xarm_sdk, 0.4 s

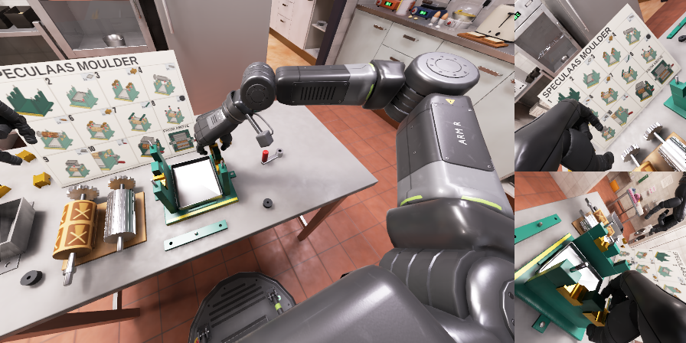R 494 -79 905, 32 -2 -95, 2 100 -1, 23, tips 15 20 125, 15 73 126, 6 44 71, -10 40 64, -22 40 56. L 515 261 1013, 0 0 -100, -98 19 0, 22, tips 15 -21 124, 15 -73 125, 7 -43 74, -10 -40 66, -22 -39 59. Base. Camera 141 -32 1266, 53 -29 -80, -40 -91 6
right.set_servo_cartesian([494.2, -79.1, 905.2, -179.4, 18.8, 178.8])
right.set_gripper_position(207)
right.move_thumb(14.6, 20.3, 124.6)
right.move_index(15.1, 73.4, 125.9)
right.move_middle(6.2, 44.1, 71.2)
right.move_ring(-9.9, 40.0, 63.6)
right.move_little(-22.0, 39.9, 55.8)
left.set_servo_cartesian([514.7, 261.2, 1013.2, 179.9, 0.0, -100.9])
left.set_gripper_position(196)
left.move_thumb(14.7, -20.9, 124.4)
left.move_index(15.5, -72.7, 125.2)
left.move_middle(6.5, -43.3, 73.9)
left.move_ring(-9.9, -40.3, 65.9)
left.move_little(-21.5, -38.9, 59.5)
base.move(0.0, 0.0, 0.0)

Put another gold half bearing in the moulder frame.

right.set_servo_cartesian([495.3, -78.7, 923.2, -179.4, 18.8, 178.8])
right.set_gripper_position(210)
right.move_thumb(14.7, 20.2, 124.6)
right.move_index(15.0, 73.2, 125.9)
right.move_middle(6.5, 44.1, 74.2)
right.move_ring(-9.9, 40.0, 65.6)
right.move_little(-21.9, 39.7, 58.6)
left.set_servo_cartesian([514.8, 261.4, 1013.1, 179.9, 0.0, -100.9])
left.move_thumb(14.6, -21.0, 124.4)
left.move_index(15.5, -73.0, 125.2)
left.move_middle(6.5, -43.4, 74.0)
left.move_ring(-9.9, -40.3, 65.4)
left.move_little(-21.3, -39.0, 59.5)
base.move(-0.1, 0.0, 0.0)
